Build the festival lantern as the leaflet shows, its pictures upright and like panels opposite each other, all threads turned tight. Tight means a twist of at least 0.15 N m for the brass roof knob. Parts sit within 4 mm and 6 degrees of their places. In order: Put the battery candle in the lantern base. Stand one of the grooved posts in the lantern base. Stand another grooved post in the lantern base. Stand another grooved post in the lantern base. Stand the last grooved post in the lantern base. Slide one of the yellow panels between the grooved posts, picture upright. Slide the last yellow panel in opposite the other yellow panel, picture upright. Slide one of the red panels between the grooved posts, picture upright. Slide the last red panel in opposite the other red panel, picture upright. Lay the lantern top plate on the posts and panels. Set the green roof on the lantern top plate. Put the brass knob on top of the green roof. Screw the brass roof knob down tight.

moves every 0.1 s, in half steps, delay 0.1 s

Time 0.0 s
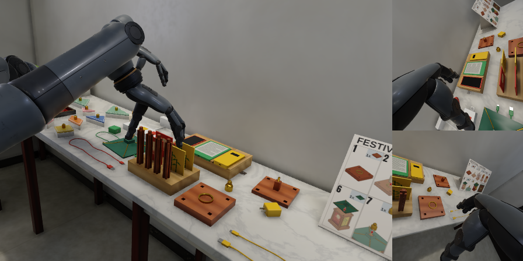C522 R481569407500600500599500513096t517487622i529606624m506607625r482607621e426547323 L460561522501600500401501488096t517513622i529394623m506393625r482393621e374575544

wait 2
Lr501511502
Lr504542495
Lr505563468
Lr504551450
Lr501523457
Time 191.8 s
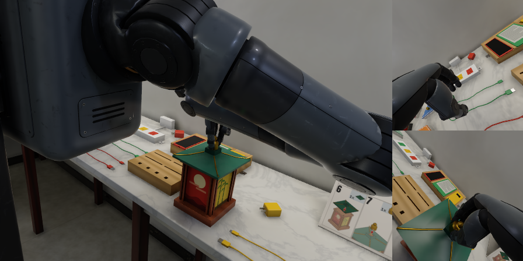C522 R520580432499600500539500592018t514528623i525561625m506563624r486543556e561537332 L429583516500600500446500416042t516483624i526424624m506424624r487460567e348500447

Rt509538483
hold
hold
R501500497
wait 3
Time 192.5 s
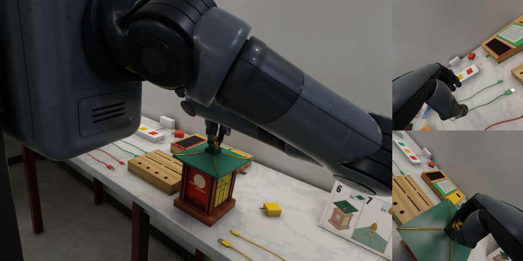C522 R520580431499600500538500592018t515528623i525562625m506563624r486543556e561537331 L429583516500600499446500416042t516483624i526424624m506424624r487460567e348500447

R502502499499524498500
R502502499499544498500
R500500500500534500500t510538482
hold
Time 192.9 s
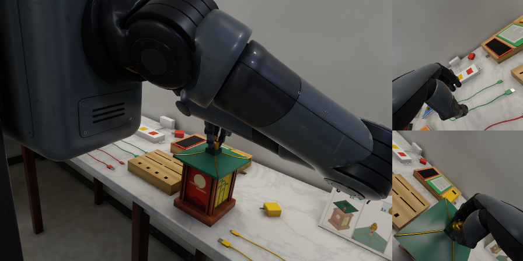C522 R520580431500600500555500584018t514528623i525561625m506563624r486543556e558542335 L429583516500600500446500416042t516483624i526424624m506424624r487460567e348500447

hold
R501500497
hold
hold
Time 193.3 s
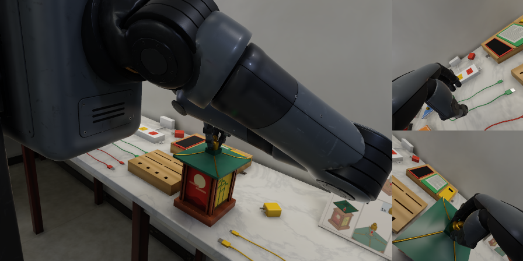C522 R521580431500600500556500583018t514528623i525561625m506563624r486543556e558542336 L429583516500600500446500416042t516483624i526424624m506424624r487460567e348500447

hold
hold
Rt512538482
Rt507525492i499487495m500489495
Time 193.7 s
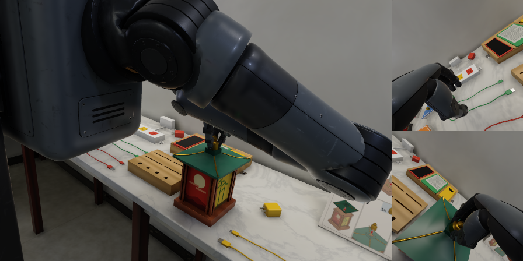C522 R520580431500600500556500583018t514528623i525561625m506563624r486543556e558542336 L429583516500600499446500416042t516483624i526424624m506424624r487460567e348500447

Rt501504499i500498499m500498499
R500500500500500500500t499499500i500501500m500501500
Rt500499500i500501500m500501500
Rt500499500i500501500m500501500
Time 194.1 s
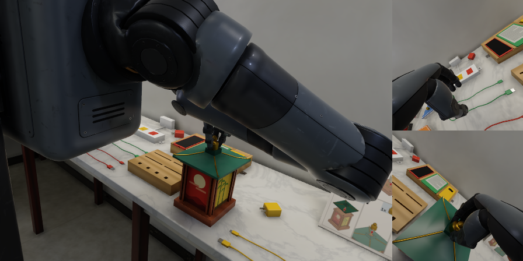C522 R520580431500600500556500583023t514525623i525564625m506565624r486543556e558542336 L429583516500600499446500416042t516483624i526424624m506424624r487460567e348500447

R502500499500500500500t500498500i500502500m500502500
R501496497t501494500i501508500m500507500r500499503
R499486498t502496500i501509500m500508500r500498506
R500472500500502500500t502498500m500505500r500497507
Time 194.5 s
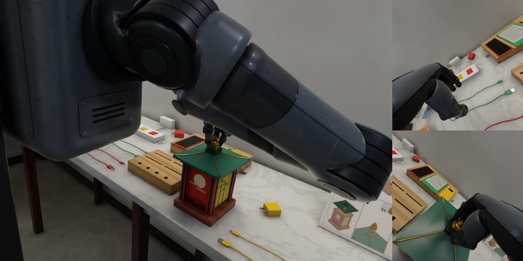C522 R521579431500600500556500583034t515521623i526571625m506571624r487542559e559541336 L429583516500600500446500416042t516483624i526424624m506424624r487460567e348500447

R500454500i500502500m500501500r500498506
R499448498t501501500i500499500m500499500r500499504e501498511
R495452491e467554501
R494460480500498500500m500499500e404634494
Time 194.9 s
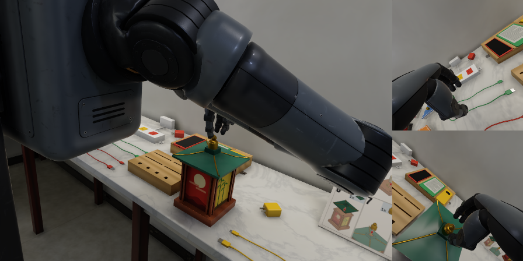C522 R520569431500600500556500583034t516522623i526572625m506572624r487540566e556545337 L429583516500600499446500416042t516483624i526424624m506424624r487460567e348500447

R502468470r500500501e347668496
R507476465499502498500e315648509
R505476466e304606526
R505476470e326564539
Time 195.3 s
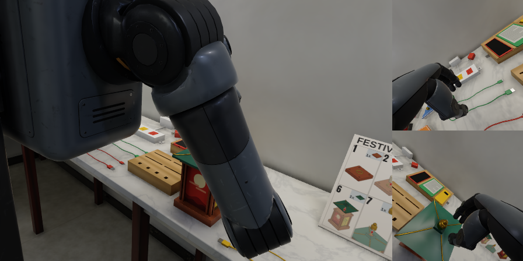C522 R521562424499600501556500583034t516522623i526572625m506571624r487540567e519575339 L429583516500600500446500416042t516483624i526424624m506424624r487460567e348500447

R504478478e371532543
R503476496e428510551
R500470522e459494569
R500466534e442486584
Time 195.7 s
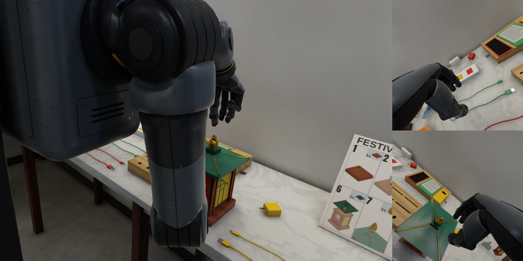C522 R522557423500600500557500582034t516522623i526572625m506571624r487540567e500579350 L429583516500600500446500416042t516483624i526424624m506424624r487460567e348500447

R498476526e444486561
hold
R498498501500502500500
hold
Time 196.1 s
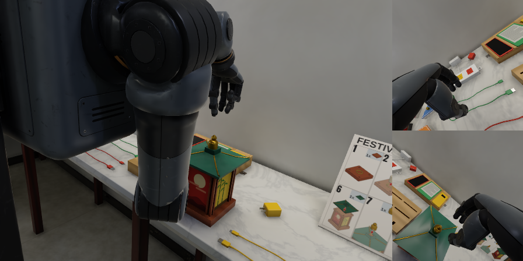C522 R521554427500600500557500582034t516522623i526572625m506571624r487540567e493577358 L429583516500600499446500416042t516483624i526424624m506424624r487460567e348500447

R503500496500500500500
hold
R503500501t500494500i501506500m500506500
R512500501t500489500i501511500m500511500e513500500
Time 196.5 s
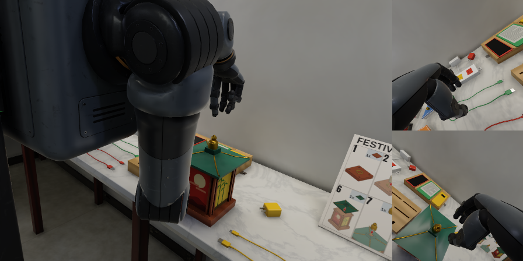C522 R522554426500600500557500582036t516521623i526573625m506573624r487540567e493577358 L429583516500600499446500416042t516483624i526424624m506424624r487460567e348500447

R529500496e529500496
R550500492e548500493
R566500493e556498491
R575500492e562496488
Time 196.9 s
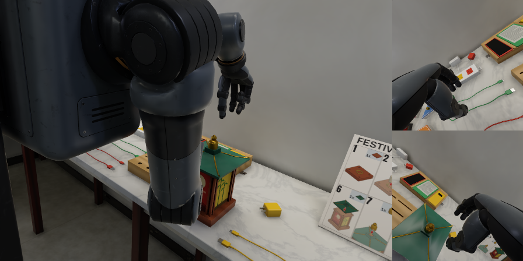C522 R531554425500600499557501582055t516511623i527583625m506582624r487540567e502577357 L429583516500600500446500416042t516483624i526424624m506424624r487460567e348500447

R577498491e569492480
R577498491e574488473
R580500490e572486469
R580500490e556486478
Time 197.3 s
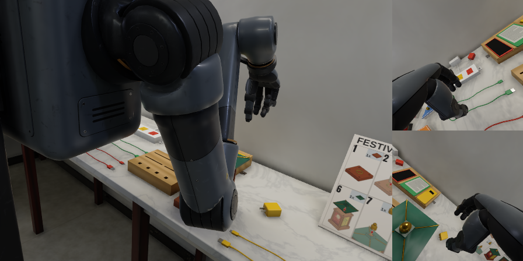C522 R549554424500600499557501582055t516511623i527583625m506582624r487540567e518575352 L429583516500600499446500416042t516483624i526424624m506424624r487460567e348500447

R577498491e536488490
R567498494
R552500496
R534500496
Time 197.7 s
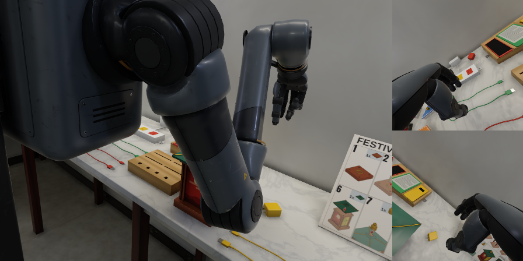C522 R563554422499600500557501582055t516511623i527583625m506582624r487540567e524572351 L429583516500600500446500416042t516483624i526424624m506424624r487460567e348500447

R519500497
hold
hold
hold
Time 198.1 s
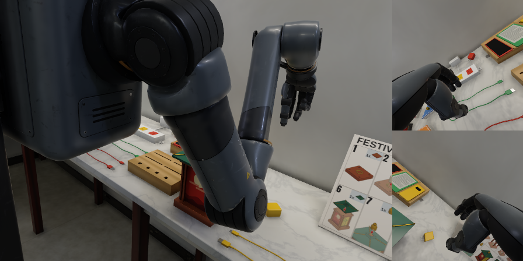C522 R566554422500600500557500582055t516511623i527583625m506582624r487540567e525572351 L429583516500600500446500416042t516483624i526424624m506424624r487460567e348500447

hold
hold
hold
hold
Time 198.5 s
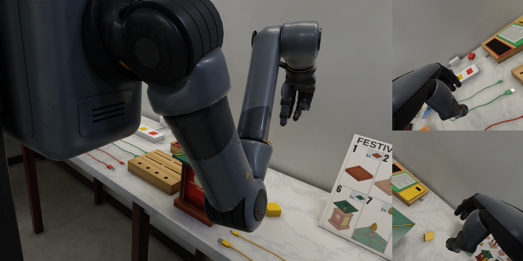C522 R566554422500600500557500582055t516511623i527583625m506582624r487540567e525572351 L429583516500600500446500416042t516483624i526424624m506424624r487460567e348500447

hold
hold
hold
hold
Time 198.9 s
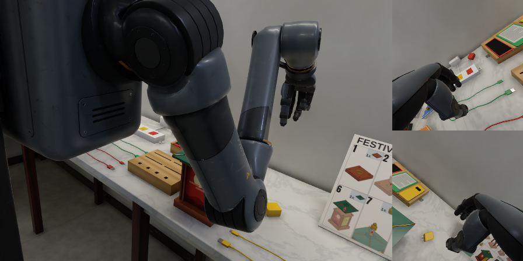C522 R566554422500600500557500582055t516511623i527583625m506582624r487540567e525572351 L429583516500600500446500416042t516483624i526424624m506424624r487460567e348500447

done
